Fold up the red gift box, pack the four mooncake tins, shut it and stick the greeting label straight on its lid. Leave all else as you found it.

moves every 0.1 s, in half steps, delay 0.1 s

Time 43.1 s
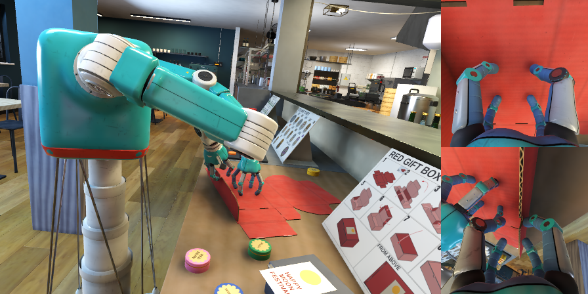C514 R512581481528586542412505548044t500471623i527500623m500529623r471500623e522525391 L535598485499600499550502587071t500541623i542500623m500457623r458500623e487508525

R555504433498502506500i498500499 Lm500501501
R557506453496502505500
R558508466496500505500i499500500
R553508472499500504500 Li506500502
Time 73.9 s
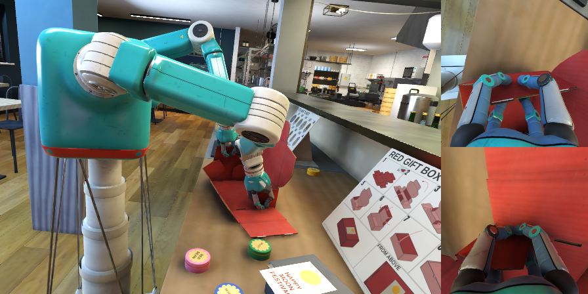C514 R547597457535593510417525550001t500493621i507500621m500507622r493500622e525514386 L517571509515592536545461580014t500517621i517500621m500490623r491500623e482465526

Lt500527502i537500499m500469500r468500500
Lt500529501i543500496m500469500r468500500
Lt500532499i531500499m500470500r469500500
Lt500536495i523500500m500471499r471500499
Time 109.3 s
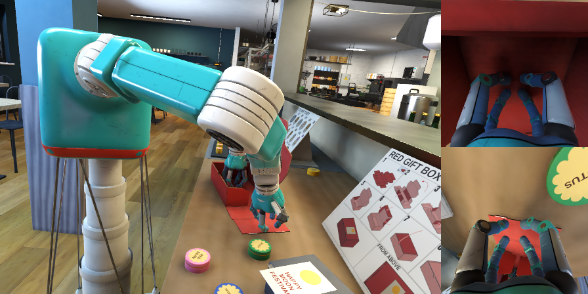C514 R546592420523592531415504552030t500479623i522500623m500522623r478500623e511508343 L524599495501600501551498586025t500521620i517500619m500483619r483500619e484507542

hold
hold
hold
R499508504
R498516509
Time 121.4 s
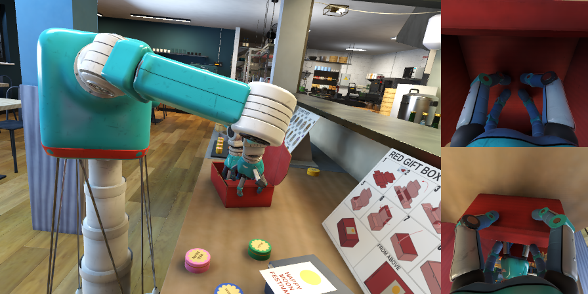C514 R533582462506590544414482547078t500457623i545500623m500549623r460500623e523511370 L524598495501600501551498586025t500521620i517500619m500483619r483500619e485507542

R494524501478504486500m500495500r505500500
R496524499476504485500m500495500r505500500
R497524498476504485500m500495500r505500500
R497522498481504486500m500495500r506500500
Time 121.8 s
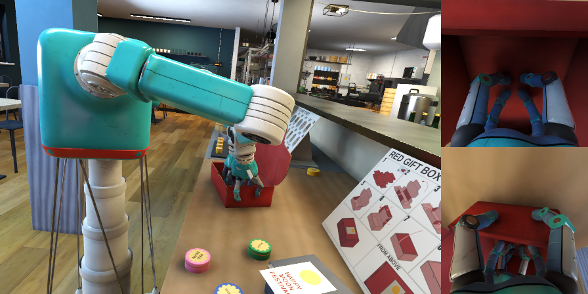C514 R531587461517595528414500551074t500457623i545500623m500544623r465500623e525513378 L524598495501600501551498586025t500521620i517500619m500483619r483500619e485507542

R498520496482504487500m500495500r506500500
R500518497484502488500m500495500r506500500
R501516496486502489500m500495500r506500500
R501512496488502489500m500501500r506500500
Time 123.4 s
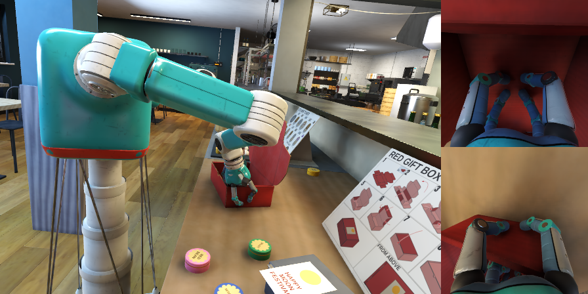C514 R531594459534594508419525553014t500480620i521500620m500507615r495500616e525516389 L524598494501600501551499586028t500522620i519500620m500481619r481500620e485507542

hold
hold
hold
hold
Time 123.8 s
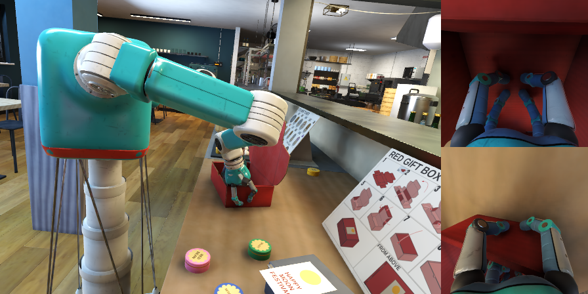C514 R531594459534594508419525553014t500480620i521500620m500506615r495500616e525516389 L524598494501600501551499586028t500522620i519500620m500481620r481500620e485507542

R499502504 L493498502t500500502i502500502m500498502r499500502
L494470501497500500500t500491498i489500496m500511497r512500496
R499504502 L504444495490500497500t500479490i473500484m500527485r528500484
R498506496 L512428487478500496500t500472482i465500473m500535473r536500472
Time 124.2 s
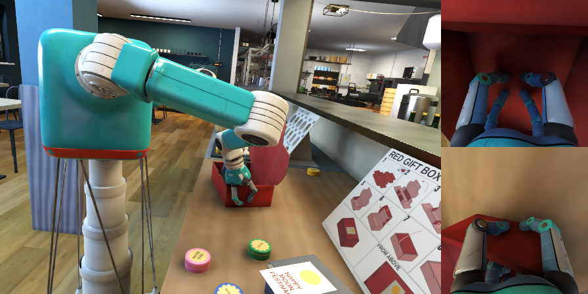C514 R531594459533594508418524553014t500480620i520500620m500506615r495500616e525516388 L524596494500600500551500586027t500521622i520500621m500480621r481500621e484505544

R498506496499500502500 L523426475462496491500t500506504i509500506m500492506r491500506
R498506496 L523452480468496493500t500503508i510500510m500492509r490500510
Lt500506507i510500509m500492508r491500509e496494509
Lt500500502i502500503m500499503r498500503
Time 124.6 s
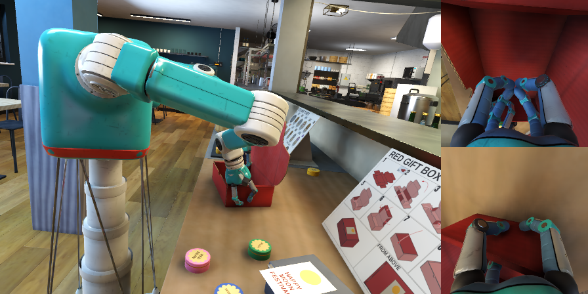C514 R531594459533594508418525552014t500480620i520500620m500506615r495500616e525516388 L528582490505598479550516585011t500513621i511500620m500488620r489500620e482502553

Lt500498501i496500501m500503501r503500501
R498506496 Lt500490495i487500493m500513493r514500493
Lt500499500i499500500m500501500r501500500
R500498500500500500500 Lt500495497i493500496m500508496r508500496
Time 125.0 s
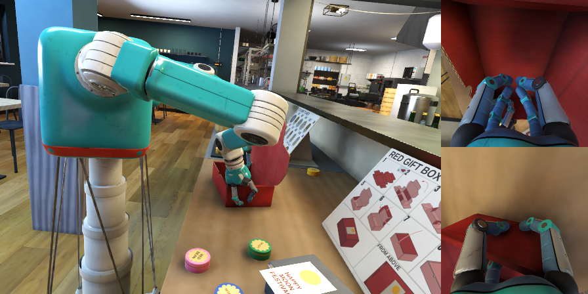C514 R531594459533594508418525552014t500480620i520500620m500506615r495500616e525516388 L528582490505597478550516585008t500510623i511500622m500489622r490500623e482501552

Lt500488493i483500489m500518489r518500488
Lt500479485i471500477m500529477r529500476
Lt500480485i472500477m500528476r528500476
hold
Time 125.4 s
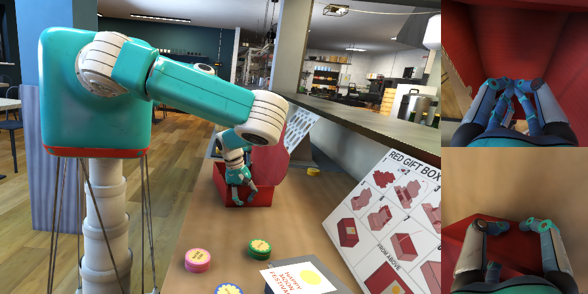C514 R531594459534594508418525552014t500480620i520500620m500506615r495500617e525515389 L528582490505597478550516585000t500506620i505500619m500494620r495500620e482501552

R498500499 L502492497496500499500t500506503i506500504m500494503r494500503
R496502495 L510478490485496496500i507500504
R495506494 L517468480472490494500r494500503
R495506494 L523466462455476497500
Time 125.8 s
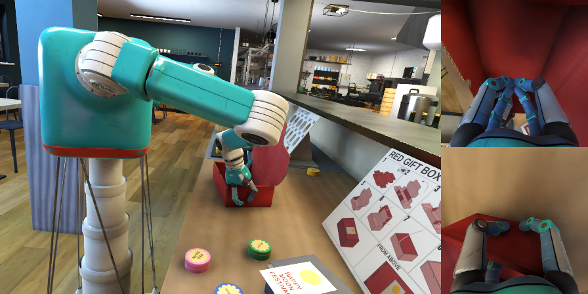C514 R531594459534594509418525552014t500480620i519500620m500507615r495500617e525516388 L530579488507595471548522585007t500510623i510500622m500490622r491500622e481501554

L527472447444464501500i501500501
L529480441442460507500
L525484439442460514500e484564501
L523484435441464519500t500499500i499500500m500501500r501500500e486570489
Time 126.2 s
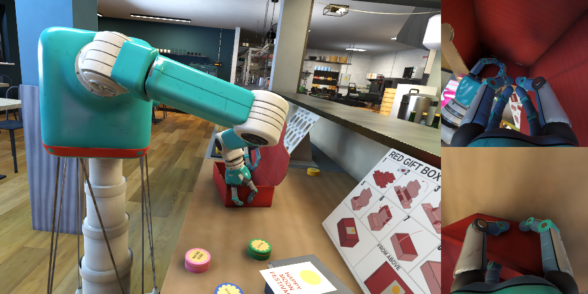C514 R531594458534594509418525552014t500480620i519500620m500507615r495500617e525516388 L536574476517577438524557578010t500512623i512500623m500488623r489500623e478510558

L524486438443468520500e484578478
L524490441444472521500e482582467
L521496446453478520500
L514512451472488511500
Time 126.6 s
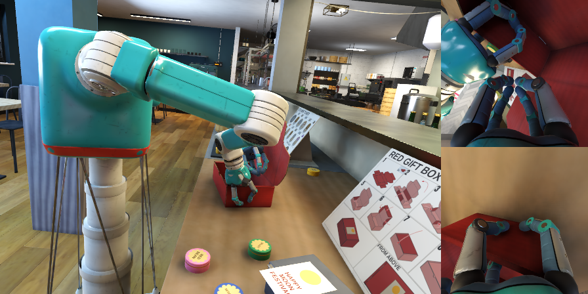C514 R531594458534594509418525552014t500480620i519500620m500507615r495500617e525516388 L542571463524549416497587550008t500511623i511500623m500489623r489500623e475526554

L509520462489496504500
L504512478497498500500
hold
R497506498499500502500
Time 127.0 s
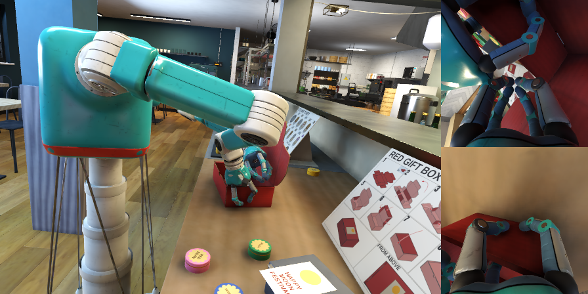C514 R531594458534594509419524553014t500480620i519500620m500507615r494500617e525516387 L544573457526542413491591541008t500511623i510500623m500489623r489500623e474534545

hold
Rt500517490i475500484m500487489r524500481 L496506495501502498500i502500500
R497510498t500512494i481500489m500492494r519500487 L496516495501506498500
R497514498t500509496i485500492m500496497r515500491 L495524494501510498500
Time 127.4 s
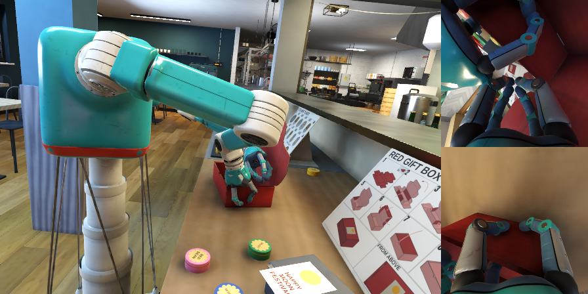C514 R531594458534593510418524553014t500479620i519500620m500507615r494500617e525516387 L545574457525542413492591541008t500511623i509500623m500489623r489500623e474535545

R497518498t500507497i489500495m500499499r512500494 L493526492501508498500i503500501
R497520498t500505498i492500497m500501500r511500495 L495522494i504500501
Rt500503499i494500498m500501501r510500495 L495520496
Rt500502500i497500499m500501501r510500495 L495524496t500505502i504500501
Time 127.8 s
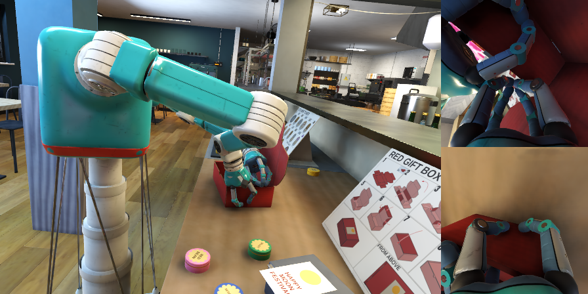C514 R531595458535593509419525552016t500480619i518500618m500509616r493500619e525516387 L544578456522541412494591541003t500505621i510500623m500489623r489500623e473537541

Rt500501500i498500500m500501501r509500495 L495528496t500508504i503500501
Ri499500500 L495528496t500513506i502500501
Rm500502501 Lt500518509i501500501
Rm500502501r508500495 Lt500522511i500500501m500501500
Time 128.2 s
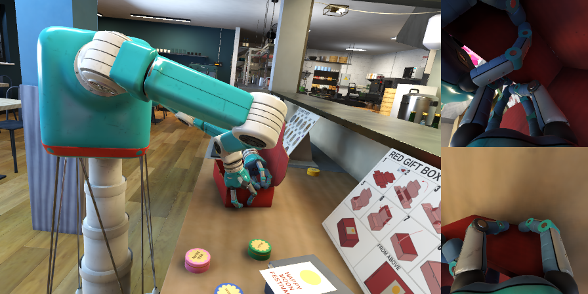C514 R531596458534594509419525552018t500479620i518500619m500510617r493500619e525517388 L544580456522541412494591541000t500497615i513500624m500488623r489500623e473539539

L494518501t500526513i499500500
Ri499500500 Lt500529514
R499504502t500502499m500501500 Lt500532514i498500499
R500498500500500500500 Lt500534513
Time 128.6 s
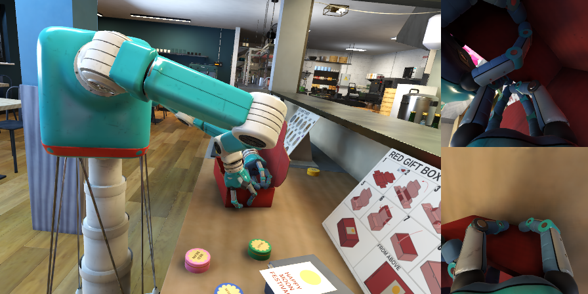C514 R531596458534594508419525553020t500478620i519500619m500512618r494500618e525517388 L544580456522541412494591541000t500499617i512500624m500489623r489500623e473539539

R502498501r507500496 Lt500535512i498500499
Lt500535511
Lt500535511i498500499
R500498500 Lt500535511
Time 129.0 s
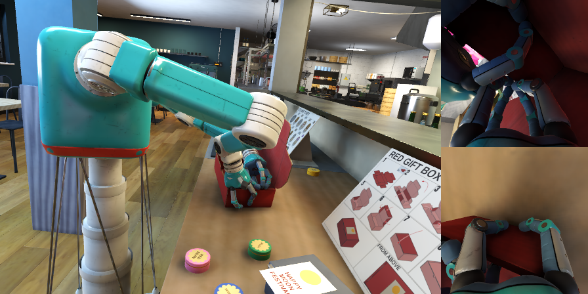C514 R531596457534594509419525553022t500477620i519500619m500512618r493500618e525517387 L544580455522541411494591540001t500503618i511500623m500489623r489500623e473539539

Lt500536511
Lt500536511
Lt500537512i499500500
R502500501t500503499i499500500r507500496 Lt500541511i504500500m500497500r497500500
Rt500501500r503500499 L496508502t500549508i514500500m500488500r488500500
Rt500499500i501500500r499500500 L496490499t500553506i525500499m500480500r480500500
Rt500498500i502500500m500502500r498500500 L496476499t500559502i535500498m500476500r476500500
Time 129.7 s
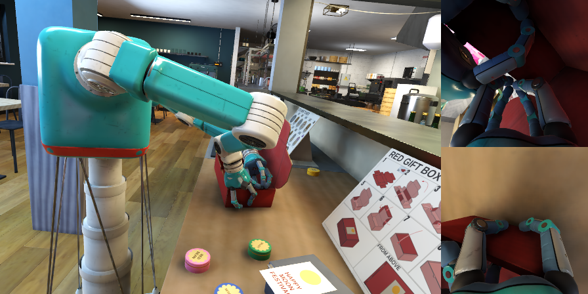C514 R530596457534594509419525553022t500477621i519500620m500512618r493500619e525517387 L544579455522541411494591540007t500507619i512500622m500486623r486500623e473539539

Rt500498499i503500499m500504500r496500500 L497464500t500554502i538500498r477500500
R507512498495504506500t500497500i503500500m500505501r495500501 L492460521i539500498r480500499
R508506503496508509500t500489501i513500502m500519504r480500503 L481468548505500504500i535500497r485500499e494474565
R504486505497508508500t500488502i514500503m500525505r473500504 L472480581518504496500i523500498e487460588
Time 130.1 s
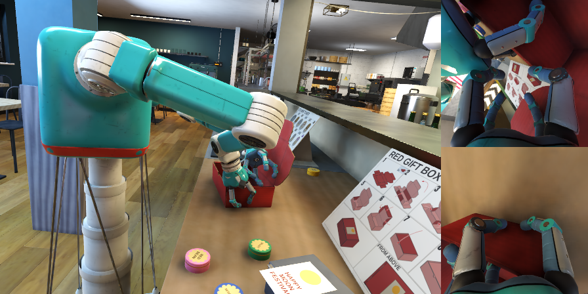C514 R530596457536593510419526553028t500474621i522500619m500515618r490500619e525517387 L544570457522540411495592540067t500545622i536500621m500464623r463500623e474535545

R498470503498506503500t500492502m500528504r474500503 L464474595531510488500t500482501i487500500m500514496r515500497e488438593
R498450499499504502500t500496501i507500501m500524502r485500501 L460480590546516482500t500462498i461500494m500530488r535500489e494416582
R498428499i504500501m500517500 L462482579557522477500t500451491i445500481m500541477r548500477
R498418493500502503500m500501500r498500500 L459486572562526477500t500464489i457500481m500531482r536500481
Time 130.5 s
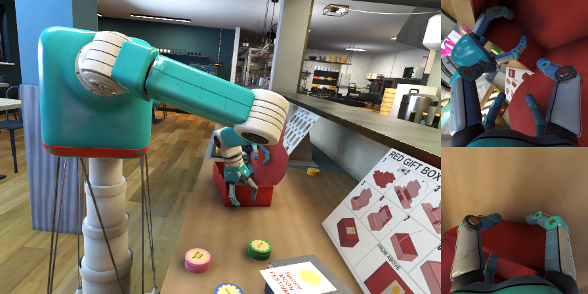C514 R530590458534594507421525557066t500463623i535500622m500542623r464500623e525514388 L538566476520557420505581559058t500546622i538500620m500475620r470500620e471522563

R500422483m500492500 L459488572563530479500t500508504i519500508m500474510r476500509
R501446458499500504500m500490500 L460490570562534484500t500521508m500470512r471500512
R504474431498500509500m500493500 L461490569561536488500i529500511m500470511r471500511e502418507
R505492409498500509500 L456486569559534494500e499422504
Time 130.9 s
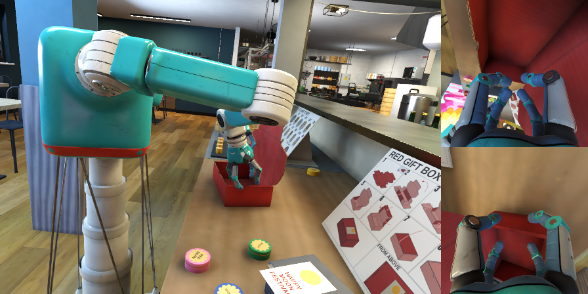C514 R530575454532594506421523557067t500462623i538500623m500542623r463500623e527504381 L529565492517585450532543584038t500530622i524500620m500478620r477500620e472502570

R505498399498500509500r499500500 L446482572553532499500t500502500e494436508
R505502396497500510500 L435480571538524509500e480450520
R505502396497500510500 L424476568522510514500e467462535
R506500395497500510500 L419472565514502515500e455466544
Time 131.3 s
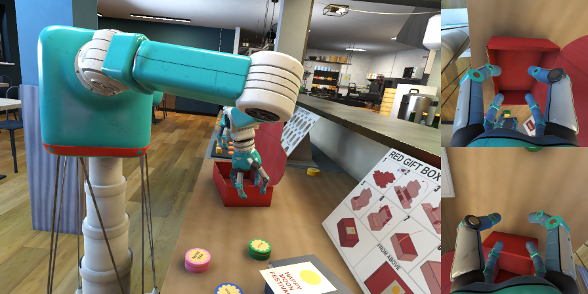C514 R532574432525597505420518557063t500462623i538500623m500539623r462500623e522499361 L517563509509598482553510584061t500538623i537500623m500463623r463500623e470487573

R506500395497500510500 L419468562508498516500e449470545
R506502395497500510500 L416470560507496518500e445476544
R506500398497500510500 L419468559505494516500e438472543
R504500411498500509500 L417472561504494518500
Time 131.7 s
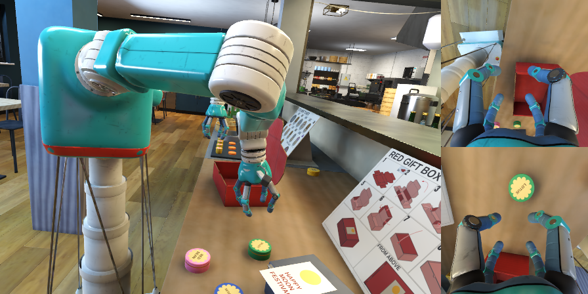C514 R533575409517598504418512556063t500462623i538500623m500539623r462500623e511492342 L499556523498599490552509585061t500538623i538500623m500463623r463500623e458480583

R504498431498500506500 L420470560505496516500
R503498460 L432474551506496515500
L446480539504498511500
L469488522502500507500
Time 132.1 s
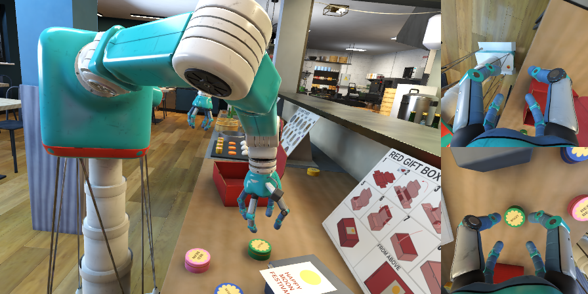C514 R534575394512599503418509556063t500462623i538500623m500539623r462500623e502489333 L482551536487599494547512588061t500538623i538500623m500463623r463500623e443476592

R499498502500500500500 L490494507
hold
hold
hold
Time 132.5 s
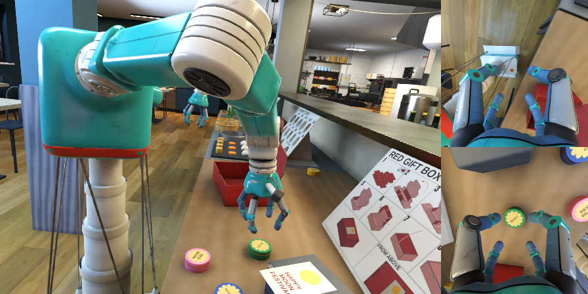C514 R534576394512599503418509556063t500462623i538500623m500539623r462500623e502489333 L478549539484599495547512588061t500538623i538500623m500463623r463500623e440475593

hold
hold
R497496500
hold
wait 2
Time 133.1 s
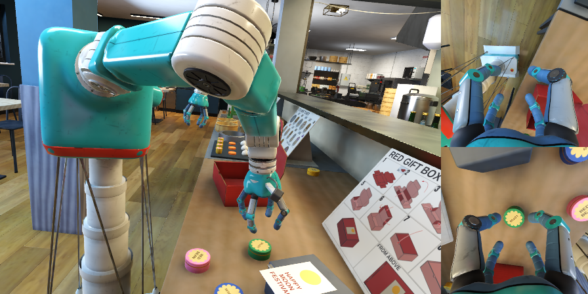C514 R534575394512599503418509556063t500462623i538500623m500539623r462500623e502489333 L478549539484599495547512588061t500538623i538500623m500463623r463500623e440475593

R501524506t500494500i506500500m500505500r494500500
R504552511
R506566512499500502500
R504568511
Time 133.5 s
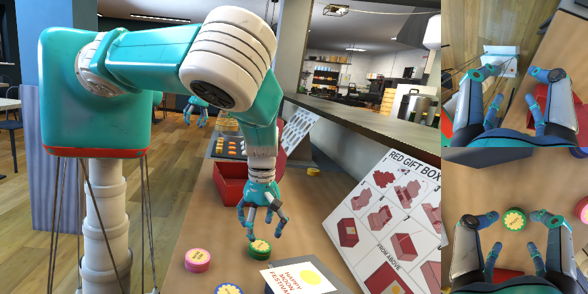C514 R535583396512599502418509556072t500457623i542500623m500542623r458500623e504492335 L478549539484599495547512588061t500538623i538500623m500463623r463500623e440475593

R504560505
R504546501
R503526500
hold
